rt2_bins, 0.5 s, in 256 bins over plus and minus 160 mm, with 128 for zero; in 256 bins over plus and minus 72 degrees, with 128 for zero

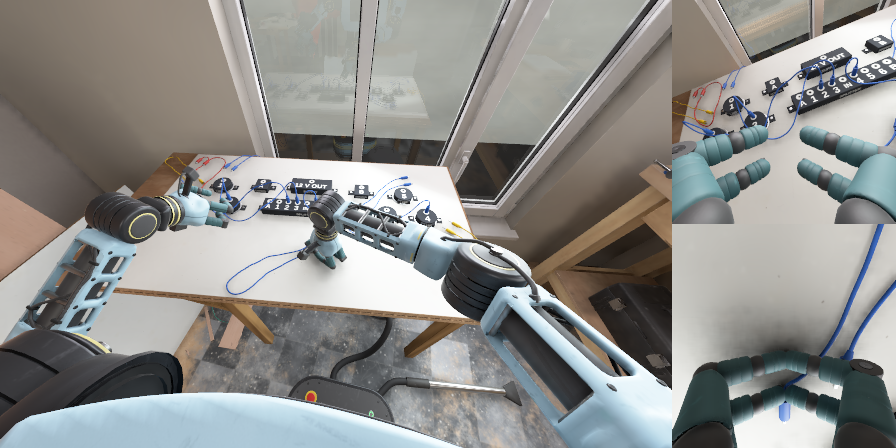R 462 122 8, 5 8 -100, 53 84 9, 0, tips 19 -3 107, 19 6 107, -19 8 107, -19 -6 106. L 459 395 182, 78 0 -62, -18 -95 -23, 26, tips 19 21 109, 19 -21 109, -19 -21 109, -19 21 109. Base. Head 12 50. Camera 126 18 589, 62 13 -77, 21 -98 0

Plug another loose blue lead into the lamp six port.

0 128 128 136 128 128 128 255 128 123 133 128 136 137 128 136 137 128 120 137 128 128 128 128 128 128 196 128 128 128 128 128 128 128 128 128 128 128 128 128 128 128 128 128
